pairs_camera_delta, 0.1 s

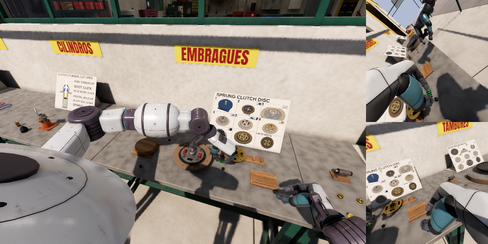R 381 264 620, -38 26 89, 82 -34 46, 15, tips 21 33 153, 23 83 155, 9 54 93. L 189 179 794, 9 68 73, -95 -17 28, 10, tips 21 -36 153, 24 -78 155, 9 -54 81. Base. Camera 704, -2 -82 -57

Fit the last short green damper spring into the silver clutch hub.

R: position x=+0 y=+0 z=+0 rotation rx=-0.1 ry=+0.0 rz=+0.0 thumb thumb_x=+0 thumb_y=+0 thumb_z=+0 index index_x=-1 index_y=+0 index_z=+0 middle middle_x=+0 middle_y=+0 middle_z=+0 | L: position x=-53 y=-12 z=+12 rotation rx=+3.3 ry=+0.6 rz=-1.0 grip=-10 thumb thumb_x=+1 thumb_y=-7 thumb_z=-2 index index_x=+1 index_y=+7 index_z=-2 middle middle_x=+0 middle_y=+0 middle_z=+0
